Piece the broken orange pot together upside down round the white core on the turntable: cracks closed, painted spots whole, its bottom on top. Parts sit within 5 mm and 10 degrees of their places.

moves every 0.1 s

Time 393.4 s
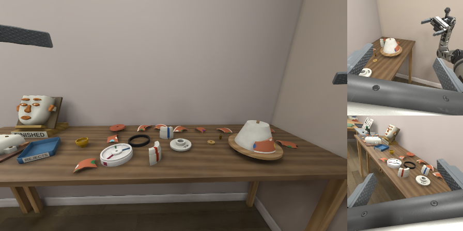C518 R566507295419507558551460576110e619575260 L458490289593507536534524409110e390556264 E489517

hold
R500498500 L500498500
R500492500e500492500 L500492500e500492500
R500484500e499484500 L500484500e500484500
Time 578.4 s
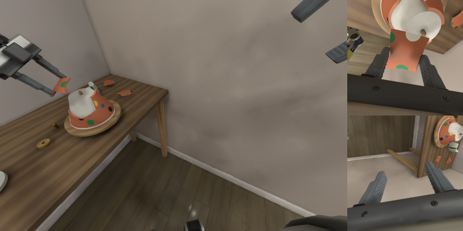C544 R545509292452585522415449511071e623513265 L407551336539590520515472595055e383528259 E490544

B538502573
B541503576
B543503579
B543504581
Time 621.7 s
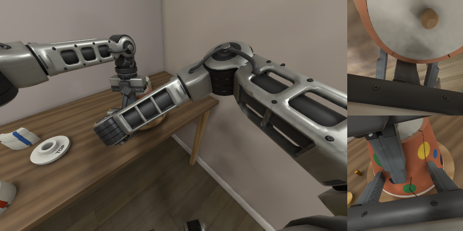C544 R464581343498546589600499502078e528526310 L462580338499598480600500494000e421522291 E490544

hold
L500500501
R500499499
R500498495 L500500501
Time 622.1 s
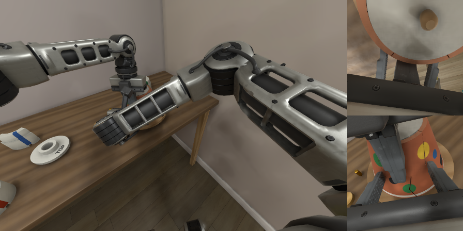C544 R464581342498546589600499502078e528526310 L462579339499598480600500494000e421522291 E490544

R500495490500500500505
R500493486 L500500501
R500490483
R500487481 L500500500
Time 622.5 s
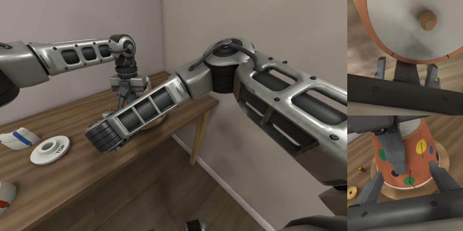C544 R464578336498546589600499502083e528524309 L462579339499598479600500494000e421522291 E490544

R500485481e496488497
R500484483e495480495 L500500499
R501487488e496480495 L500500498
R501494495 L500500498
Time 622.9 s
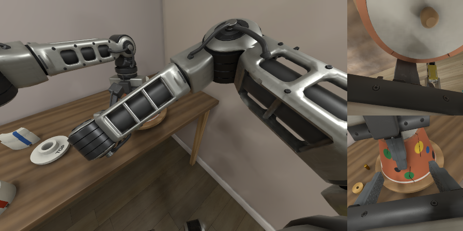C544 R464572330498546589600499502083e526518308 L462579338499598480600500494000e421522291 E490544

R500499499 L500500498
L500500498
L500495498
L500487497
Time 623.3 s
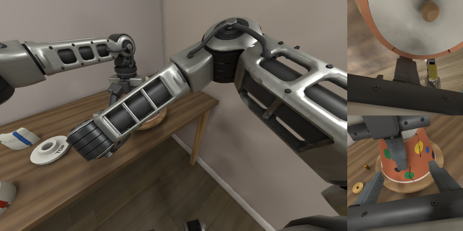C544 R464572329498546589600499502083e525517307 L462578337499598480600500494000e420521290 E490544

L500475498
L500462501
L501454503
L501453505
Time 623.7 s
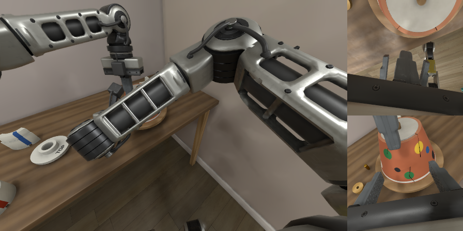C544 R464572330498546589600499502083e525517307 L462561338499598480600500494000e421515289 E490544

L500464505
L500483503
hold
hold
hold
